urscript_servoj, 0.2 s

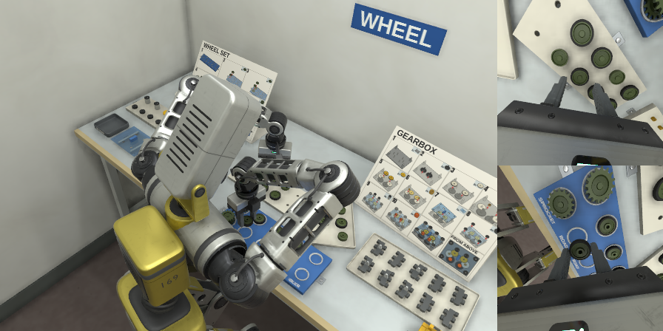R joints 119 1 -106 118 -70 65 15, 252 46 85, 0 0 -100, 100 5 0, 39. L joints 112 36 -121 95 107 -71 96, 471 183 64, 0 0 -100, -71 71 0, 49. Torso joints 320. Base. Camera -215 -588 1045, 44 59 -68, 80 -60 0
servoj([2.0698, 0.0201, -1.8535, 2.0582, -1.2198, 1.1293, 0.2695]) # right
rq_move(166) # right
servoj([1.9568, 0.6365, -2.1181, 1.6659, 1.8655, -1.2461, 1.6806]) # left
rq_move(140) # left
set_torso([0.320])
set_base([0.000, 0.000, 0.0000])

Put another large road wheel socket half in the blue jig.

servoj([2.0582, -0.0214, -1.8879, 2.0603, -1.2492, 1.0819, 0.3045]) # right
rq_move(255) # right
servoj([1.9549, 0.6365, -2.1189, 1.6660, 1.8640, -1.2435, 1.6809]) # left
set_torso([0.322])
